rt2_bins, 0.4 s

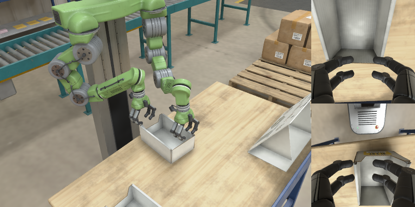R 265 -59 936, 13 -1 -99, 1 100 -1, 41, tips 19 -28 131, 18 28 131, -18 28 131, -18 -28 131. L 494 13 938, 11 0 -99, 1 100 0, 40, tips 19 28 131, 18 -28 131, -18 -28 131, -18 28 130. Base. Camera 1193 -727 1839, -64 52 -57, 66 75 -5

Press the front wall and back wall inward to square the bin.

0 103 138 106 128 128 128 173 128 128 128 128 128 128 128 128 128 128 128 128 166 80 119 128 130 128 174 128 128 128 128 128 128 128 128 128 128 128 128 128 128 128
